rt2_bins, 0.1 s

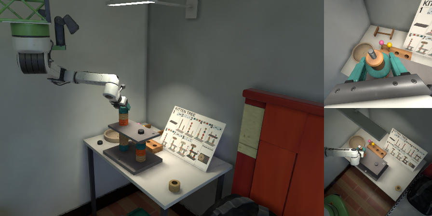R 790 290 1051, 49 59 -64, 77 -64 0, 60. Base. Camera 426 -1164 1541, 38 87 -31, 92 -39 4

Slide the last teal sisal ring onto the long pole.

0 128 128 128 128 128 128 33 128 128 128
